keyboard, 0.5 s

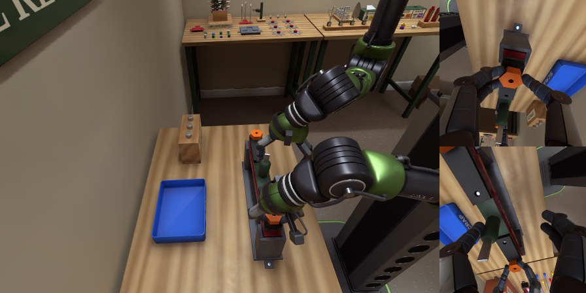R 151 487 441, 1 100 0, 97 -1 -23, 96, tips 0 -58 145, 12 56 146, -12 55 146. L 106 509 292, 0 97 24, -99 3 -12, 27, tips 0 22 144, 12 -22 146, -12 -22 146. Base. Camera 684, -2 69 72, 100 3 0

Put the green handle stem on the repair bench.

R> a18 s3 x1 thumb 0 1 0 L> x15
